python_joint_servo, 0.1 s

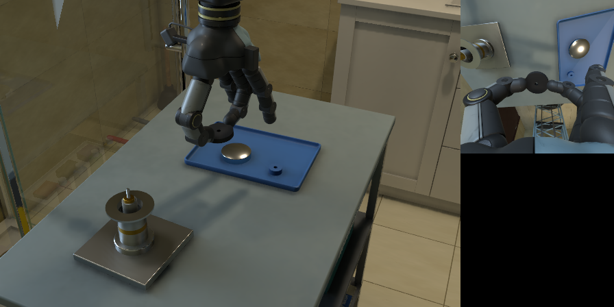R joints -22 39 -20 104 24 43 82, 711 93 983, -2 6 -100, -7 -100 -6, 35, tips 0 -31 158, 30 105 172, 0 28 159, -30 100 174. Torso joints 577. Camera 289 726 1462, 44 -70 -57, -85 -53 0
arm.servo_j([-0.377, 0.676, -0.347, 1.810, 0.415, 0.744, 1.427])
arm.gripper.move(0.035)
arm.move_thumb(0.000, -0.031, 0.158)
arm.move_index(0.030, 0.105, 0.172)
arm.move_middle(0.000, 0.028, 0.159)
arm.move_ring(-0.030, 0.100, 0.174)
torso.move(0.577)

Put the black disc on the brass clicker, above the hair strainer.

arm.servo_j([-0.390, 0.688, -0.298, 1.756, 0.399, 0.771, 1.363])
arm.gripper.move(0.021)
arm.move_thumb(0.000, -0.028, 0.156)
arm.move_index(0.030, 0.111, 0.168)
arm.move_middle(0.000, 0.024, 0.158)
